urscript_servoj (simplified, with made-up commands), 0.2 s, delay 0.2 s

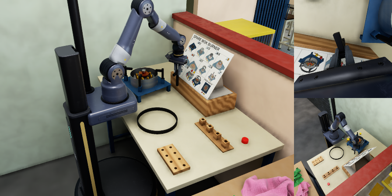R joints -5 39 88 0 52 -19, 516 37 191, 1 0 -100, -41 91 -1, 14. Torso joints 583. Base. Camera -369 -1248 965, 39 76 -53, 88 -47 -2
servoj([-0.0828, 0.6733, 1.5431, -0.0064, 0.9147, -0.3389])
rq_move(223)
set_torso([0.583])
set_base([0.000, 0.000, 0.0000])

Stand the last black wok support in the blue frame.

servoj([-0.2870, 0.7101, 1.4463, 0.0008, 0.9758, -0.2856])
rq_move(255)
